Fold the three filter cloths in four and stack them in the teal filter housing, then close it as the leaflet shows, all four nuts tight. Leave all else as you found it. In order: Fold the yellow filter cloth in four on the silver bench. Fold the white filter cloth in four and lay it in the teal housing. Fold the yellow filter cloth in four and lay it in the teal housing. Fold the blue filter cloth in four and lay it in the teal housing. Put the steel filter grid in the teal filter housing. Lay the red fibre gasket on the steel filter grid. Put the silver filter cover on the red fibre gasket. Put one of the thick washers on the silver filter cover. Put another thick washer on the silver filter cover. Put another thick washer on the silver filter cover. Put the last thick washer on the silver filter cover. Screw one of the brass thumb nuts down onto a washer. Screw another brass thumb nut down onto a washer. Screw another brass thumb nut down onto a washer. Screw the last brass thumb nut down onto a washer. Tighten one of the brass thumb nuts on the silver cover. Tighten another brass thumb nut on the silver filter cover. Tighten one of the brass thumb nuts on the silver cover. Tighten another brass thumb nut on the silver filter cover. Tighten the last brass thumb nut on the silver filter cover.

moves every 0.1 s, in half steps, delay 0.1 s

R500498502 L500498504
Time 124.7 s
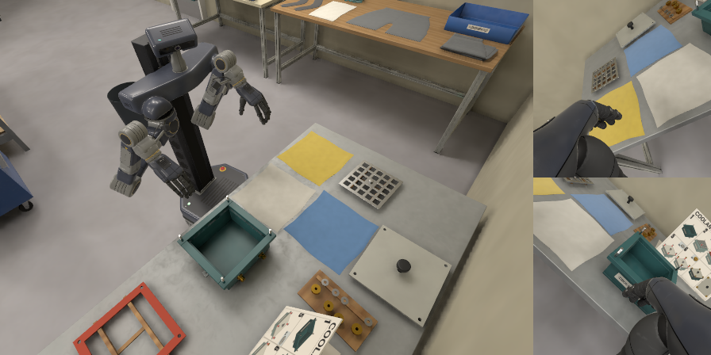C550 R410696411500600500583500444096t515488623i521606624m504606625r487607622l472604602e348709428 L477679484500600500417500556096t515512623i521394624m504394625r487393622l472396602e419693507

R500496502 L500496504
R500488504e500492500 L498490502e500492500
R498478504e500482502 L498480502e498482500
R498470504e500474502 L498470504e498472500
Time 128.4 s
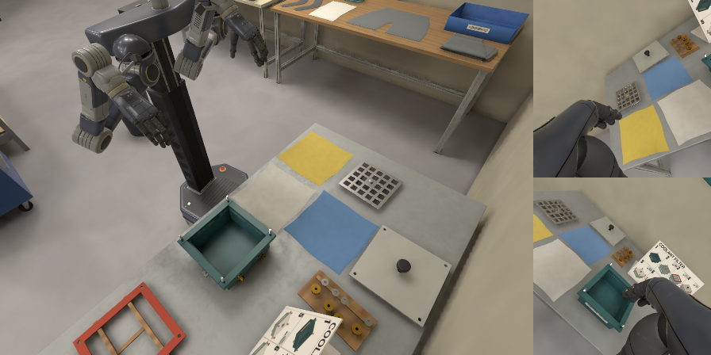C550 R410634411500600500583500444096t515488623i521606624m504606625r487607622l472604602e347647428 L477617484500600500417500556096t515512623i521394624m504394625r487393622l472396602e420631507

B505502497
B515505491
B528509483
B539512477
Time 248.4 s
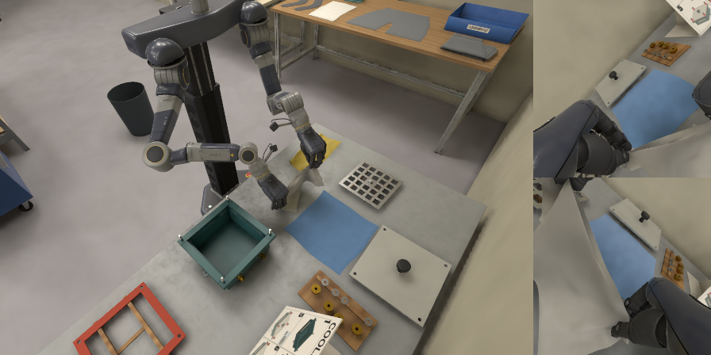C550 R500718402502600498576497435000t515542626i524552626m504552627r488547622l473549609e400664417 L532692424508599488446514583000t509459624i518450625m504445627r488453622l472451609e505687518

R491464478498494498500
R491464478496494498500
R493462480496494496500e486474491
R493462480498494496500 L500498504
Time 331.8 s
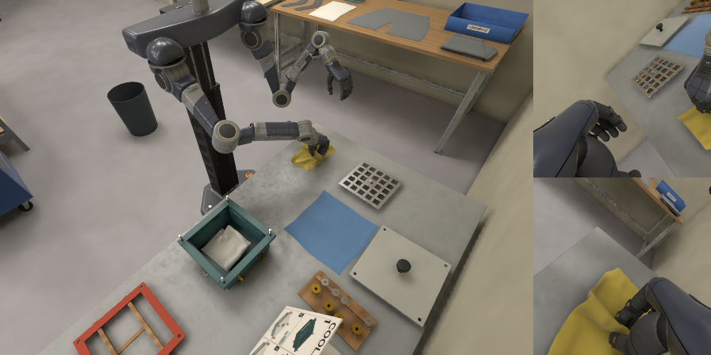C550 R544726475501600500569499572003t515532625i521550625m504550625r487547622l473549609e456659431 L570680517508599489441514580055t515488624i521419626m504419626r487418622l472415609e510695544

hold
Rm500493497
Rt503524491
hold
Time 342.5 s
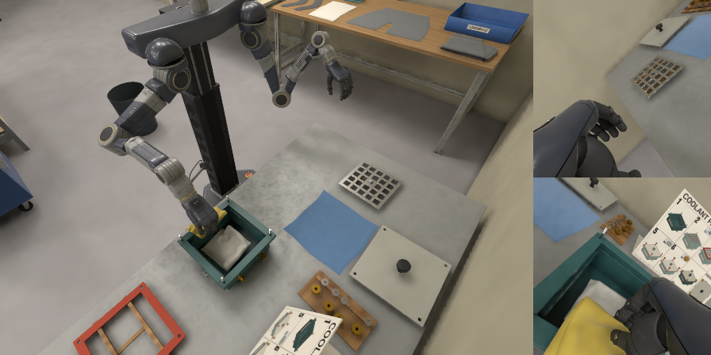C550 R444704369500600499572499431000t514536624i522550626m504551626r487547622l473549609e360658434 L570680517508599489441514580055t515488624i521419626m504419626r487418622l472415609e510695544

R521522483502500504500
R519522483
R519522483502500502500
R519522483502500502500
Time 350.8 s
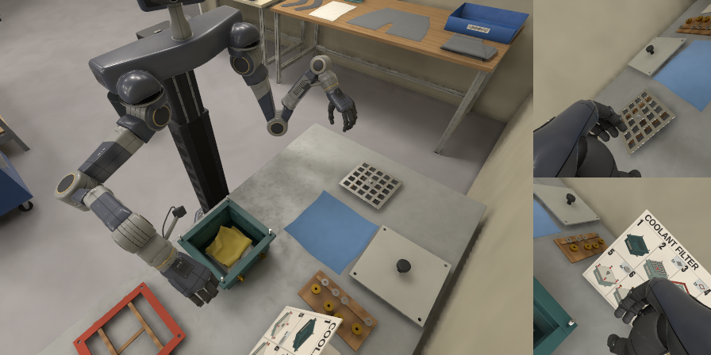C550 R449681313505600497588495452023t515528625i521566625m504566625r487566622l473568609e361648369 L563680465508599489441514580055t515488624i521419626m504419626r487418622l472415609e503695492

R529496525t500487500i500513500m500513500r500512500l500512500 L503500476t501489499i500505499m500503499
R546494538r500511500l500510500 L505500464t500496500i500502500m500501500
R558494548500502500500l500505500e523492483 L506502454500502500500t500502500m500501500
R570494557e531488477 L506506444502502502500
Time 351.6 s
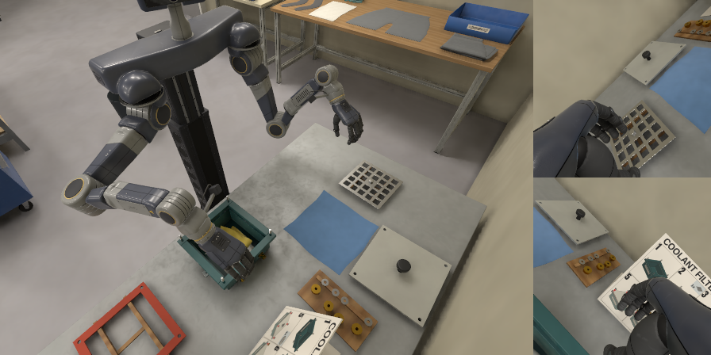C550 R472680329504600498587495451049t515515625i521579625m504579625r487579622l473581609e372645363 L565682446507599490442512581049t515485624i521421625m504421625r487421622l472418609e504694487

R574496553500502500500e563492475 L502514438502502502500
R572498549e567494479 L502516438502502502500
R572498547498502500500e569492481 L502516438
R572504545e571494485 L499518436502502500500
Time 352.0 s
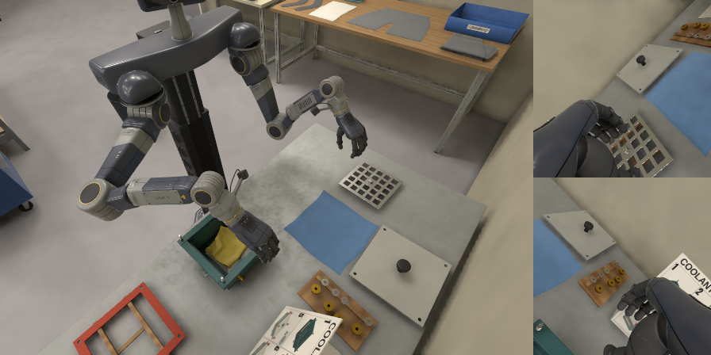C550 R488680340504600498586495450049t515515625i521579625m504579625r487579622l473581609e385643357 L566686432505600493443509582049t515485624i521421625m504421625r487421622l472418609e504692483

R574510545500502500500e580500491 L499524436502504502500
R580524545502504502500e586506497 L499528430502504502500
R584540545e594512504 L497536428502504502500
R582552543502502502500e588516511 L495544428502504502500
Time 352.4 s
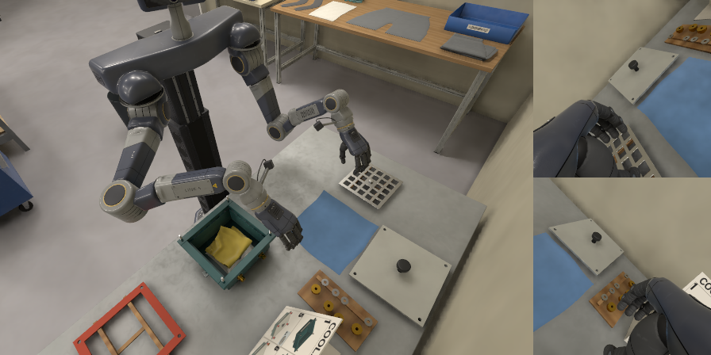C550 R505683349503600498585496448049t515515625i521579625m504579625r487579622l473581609e403643355 L566691417503600495445506583049t515485624i521421625m504421625r487421622l472418609e505691479

R576562539502502502500e583520517 L495550432504504502500
R563568532500502502500 L496554442
R551572524500502502500 L496554450502502500500
R535574517 L497558464502502502500
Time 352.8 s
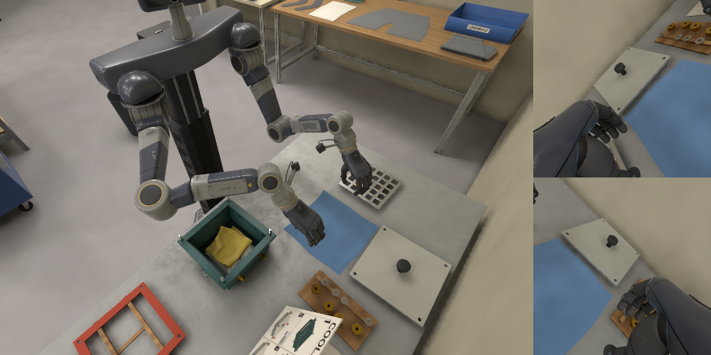C550 R522696357501600499584499446049t515515625i521579625m504579625r487579622l473581609e421647358 L565702402501600498447503585049t515485624i521421626m504421625r487421622l472418609e505689474

R520576509e525532521 L497560478
R510576504500500500500e515530517 L498560488500500500500
R506572504e511530518 L498558492502500500500
R502560504e509528516 L498548494
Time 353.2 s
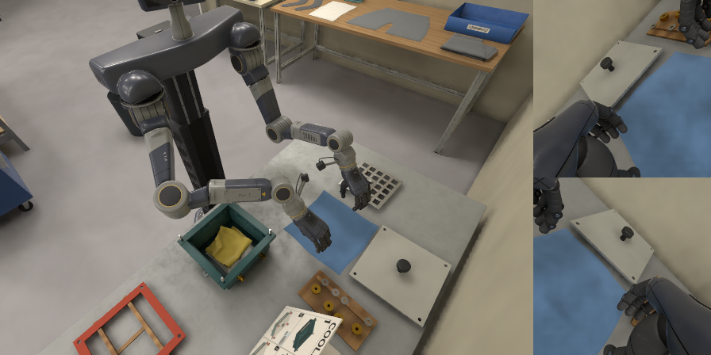C550 R528713359499600500584500446049t515515625i521579625m504579625r487579622l473581609e427654363 L565715396500600499448501586049t515485624i521421625m504421625r487421622l472418609e504689474

R500544502e504520512 L498534498
R498522500 L498518502
hold
R498498502
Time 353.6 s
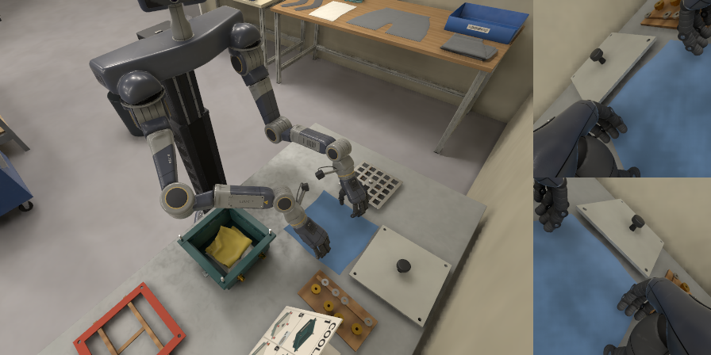C550 R528723360499600500584500446049t515515625i521579625m504579625r487579622l473581609e428658365 L565723395500600500448500586049t515485624i521421626m504421625r487421622l472418609e503690475

hold
R498500502
R500508502 L498508500
R500516502 L498516500
R498518502 L498520500
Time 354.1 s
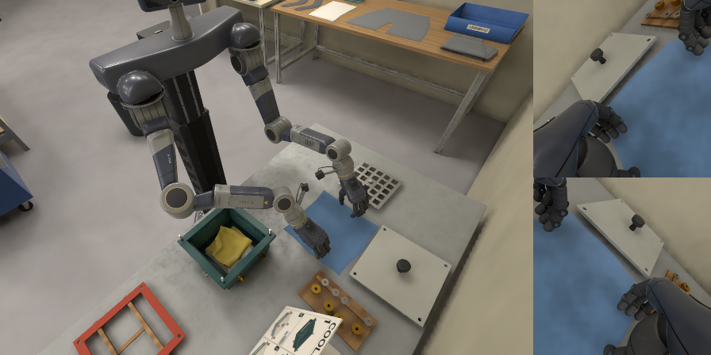C550 R528723360500600500584500446049t515515625i521579625m504579625r487579622l473581609e428659366 L565724395500600500448500586049t515485624i521421625m504421625r487421622l472418609e503690475

R498514502 L500518500
L498512502
L498512502
R500504502 L498512502
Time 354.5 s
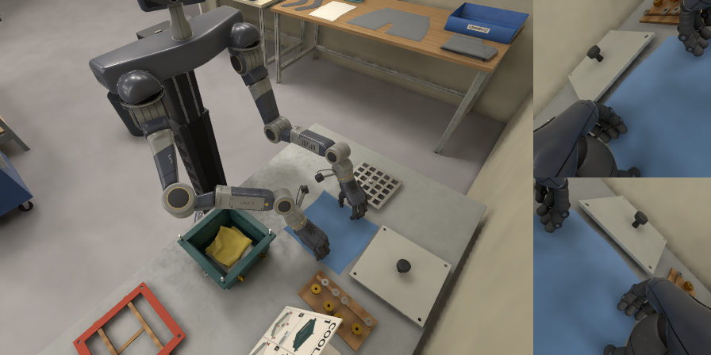C550 R528727360500600500584500446049t515515625i521579625m504579625r487579622l473581609e429660366 L565727395501600499448501585049t515485624i521422625m504421625r487421622l472418609e502690475

R500506502 L498510502
Li500499500
hold
Lt501500501m501499501
Li500498500
hold
L498510504t501499500i500499500
Rt500504500i500496500m500496500r500496500l500496500 Lt501495500i500504500m500504500r500505500l500504500
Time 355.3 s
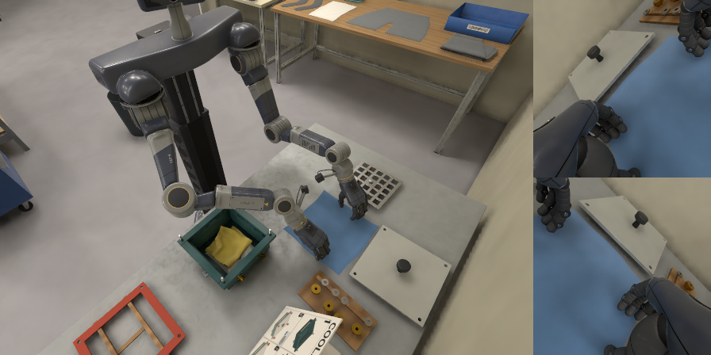C550 R528727360500600500584500446049t515515624i521579625m504579625r487579622l473581609e429660367 L565727394501600500448501585050t515486625i521420625m505421625r487421622l472418609e503690475

R498508502t500505500i500495500r500495500 Lt500495500i500505500m499505500
Ri500495500m500495500r500495500l500496500 L496508504t500495500i500505500m499505500r500506500l500504500
R498506500t501505500i500495500m500496500r500495500l500496500 Lt500495500i500505500m500505500r500506500l500504500
Rt501505500i500496500m500496500r500495500l500496500 Lt500495500i500505500m500505500r500506500l500505500
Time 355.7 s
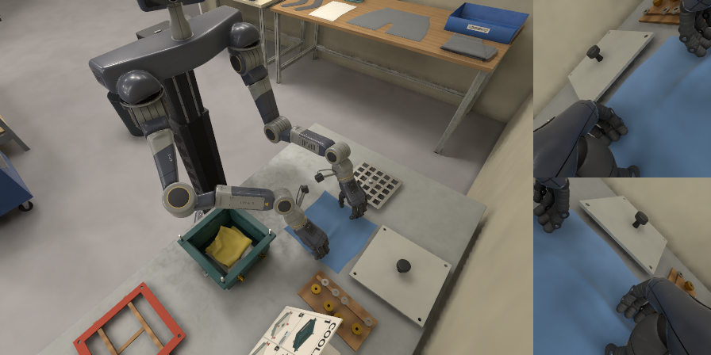C550 R528727360500600500584500446042t514517624i521574625m504574625r487574622l473577609e429660367 L565727395500600500448500586042t514482625i521425625m504426625r487427622l472423609e503690475

Rt501505500i500496500m500496500r500495500l500496500 Lt501495500i500505500m500505500r500506500l500505500
Rt501505500i500496500m500496500r500495500l500496500 Lt501495500i500505500m500505500r500506500l500505500
Rt501505500i500496500m500496500r500495500l500495500 Lt501494500i500505500m500505500r500506500l500505500
Rt500505500i500495500m500496500r500495500l500495500 Lt501494500i500505500m500505500r500506500l500505500
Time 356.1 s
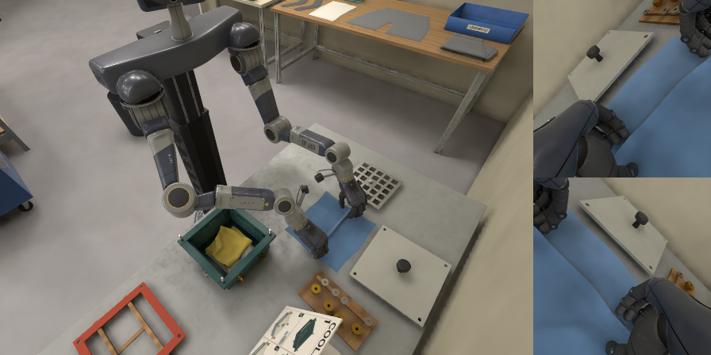C550 R528727360500600500584500446033t515521625i521569625m504569625r487568622l472571609e429660367 L565727394500600500448500586032t514478625i521431625m504433625r487435622l472429609e503690475

Rt500505500i500495500m500496500r500495500l500495500 Lt501494500i500505500m500505500r500506500l500505500
R498508500t500505500i500495500m500496500r500495500l500495500 Lt501494500i500506500m500505500r500506500l500505500
Rt501506500i500495500m500496500r500495500l500495500 Lt500494500i500506500m500505500r500506500l500506500
Rt501506500i500495500m500496500r500494500l500495500 Lt500494500i500506500m500505500r500506499l500506500
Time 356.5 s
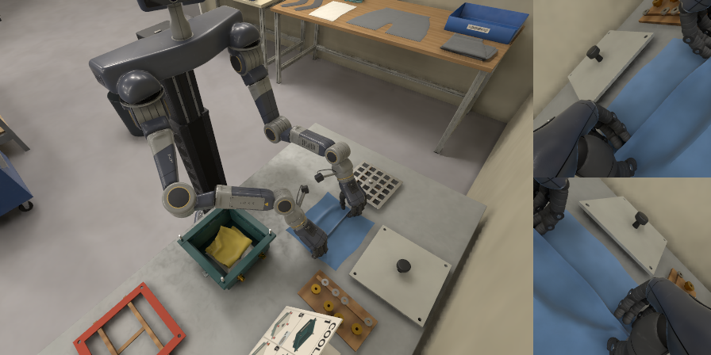C550 R528726360500600500584500446024t514525625i521564625m504564625r487562622l472565609e429660367 L565727394500600500448500586019t515472625i522437626m504439625r487442622l472436609e503690475

Rt501506500i499495500m500496500r500494500l500494500 Lt500494500i499506500m500505500r500506499l501506500
R498506500t500506500i499494500m500496500r500494500l500494500 Lt501493500i499507500m500505500r500506500l501506500
Rt500506500i500494500m500496500r500494500l500494500 Lt501493500i500507500m500505500r500505500l500506500
Rt500506499i500493499m500495500r500494500l500494500 Lt500493500i500508499m500505500r500504500l500506500
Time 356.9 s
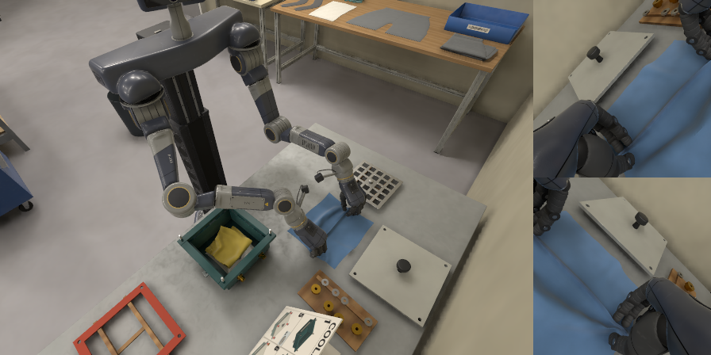C550 R529726360500600500584500446012t515532625i521559626m504559625r487554622l472558609e429660367 L565727394500600499448501586006t515465625i521444626m504445625r487450622l473444609e503690475

Rt500506499i500493499m500495500r500494500l500494500 Lt500493500i500508498m500505500l500506500
R494508500t500505500i500494499m500495500l501494500 Lt500492499i500507498m500506500
Ri500494499m500495500 Lt500492498i499506498m500502499
Rt500506500i499494499m500495500 Lt501484494i498511496m500504497
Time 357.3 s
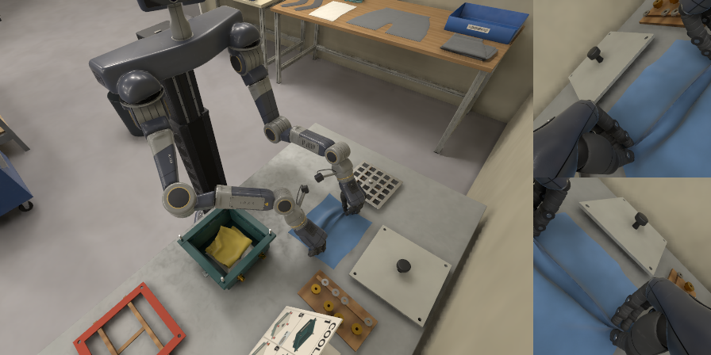C550 R529726360500600500584500446003t515536625i522553626m504554626r487548622l472550610e429660367 L565726394500600499448501586000t515462626i522447626m504449627r487453622l472450610e503690475

R496510498t500501499i499494498m500494499 Lt502476490i498515494m501506496l500501500
Rt500503499i499497499m500496499 Lt502474489i498516493m501508496
Rt501513496i499493497m500497498
Rt502521493i499489496m500496497
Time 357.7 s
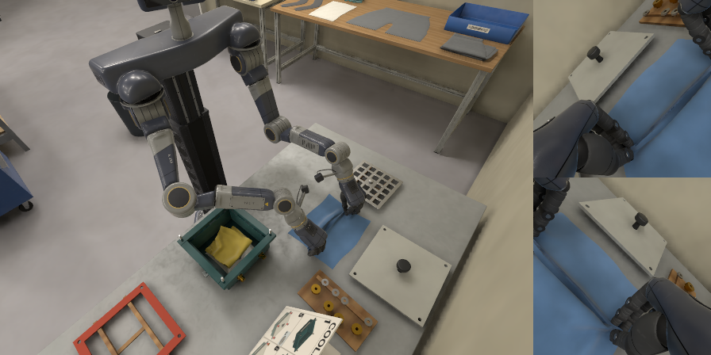C550 R529726360500600500584500446001t515535625i521552626m504551626r487547622l473549610e429660367 L565727394500600499448501586000t515460625i521447626m504449626r487453622l472451610e503690475

R494508498t503527490i499486494m500494496 Lt503475490
R496508498
Rm501493497 L502510506
hold
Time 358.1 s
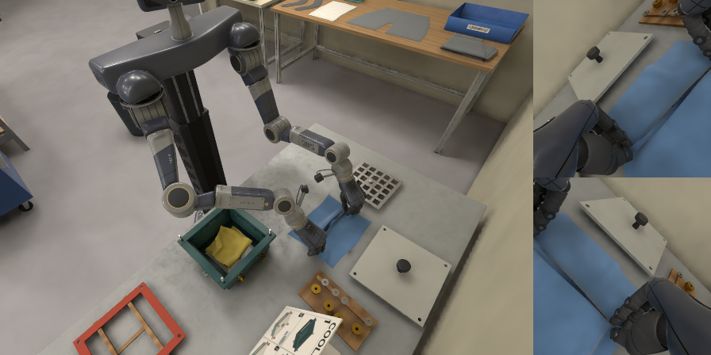C550 R529726360500600500584500446000t515538625i523551626m503552626r487547622l473549610e429660367 L564727394500600499448501586000t514460625i519446626m504449626r487453622l472451610e502690475

hold
hold
hold
hold
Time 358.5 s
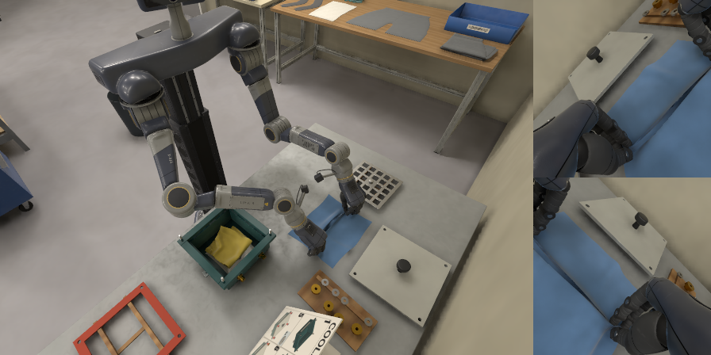C550 R529726360500600500584500446000t515538625i524551626m504552626r487547622l473549610e429660367 L564727394500600499448501586000t514460625i519446626m504449626r487453622l472451610e502690475

hold
R496502498 L502506506
R496498498 L502500506
R498488498t502524490 L502490504
R498476498498500498500 L500478506
R496470500 L498470506498500498500
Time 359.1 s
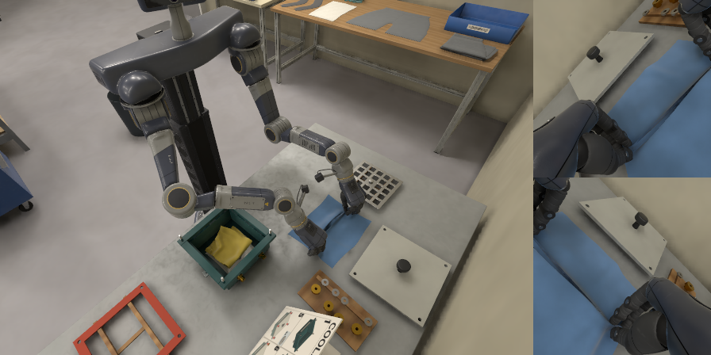C550 R529726360500600500584500446000t515539625i524551626m504553626r487547622l473549610e429660366 L565726394500600500448500586000t514460625i519446626m504449626r487453622l472451610e503690475

R496468500 L498468506
R496470498 L500470504
R498474498 L502472502
R498480498500502498500 L500478504
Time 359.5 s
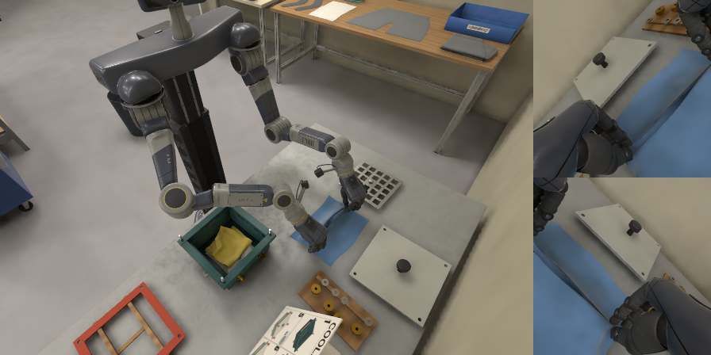C550 R529719360501600499584499446000t515539625i524551626m504553626r487547622l473549610e428658365 L564720395501600499448501586000t514460625i519446626m504449626r487453622l472451610e503690474

R498486500 L500484504
R498492500500500500500
R498496500
hold
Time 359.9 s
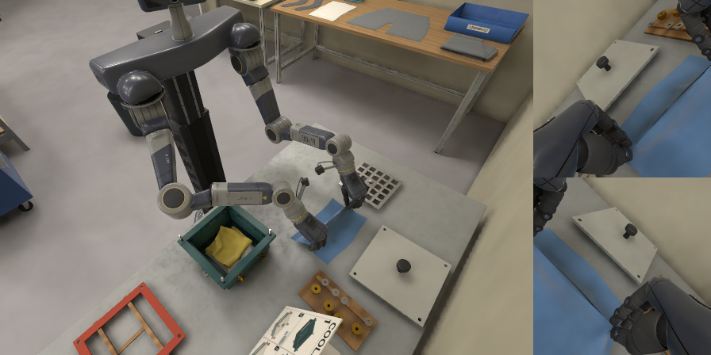C550 R529716360502600499584498446000t515539625i524551626m504553626r487547622l473549610e427657364 L564717395501600499448501586000t514460625i519446626m504449626r487453622l472451610e503689474

hold
R498492500e502488496 L500490504
R498484500e502488496 L500484504498500498500
R498476500498500498500e500490496 L502476504
